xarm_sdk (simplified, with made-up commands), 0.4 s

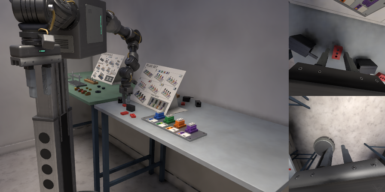R 202 -595 342, 0 1 -100, -44 -90 0, 28. L 190 392 20, 0 0 -100, 68 -73 0, 45. Base. Camera 570 -1163 503, -16 95 -26, 99 17 2
right.set_servo_cartesian([201.5, -595.3, 341.8, -179.8, 0.4, -25.9])
right.set_gripper_position(220)
left.set_servo_cartesian([190.0, 392.2, 20.1, 180.0, -0.3, 43.0])
left.set_gripper_position(351)
base.move(0.0, 0.0, 0.0)

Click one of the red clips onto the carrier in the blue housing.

right.set_servo_cartesian([201.4, -595.7, 341.7, -179.8, 0.4, -25.9])
left.set_servo_cartesian([190.2, 392.3, 14.7, 180.1, -0.2, 43.0])
left.set_gripper_position(0)
base.move(0.1, 0.0, 0.0)
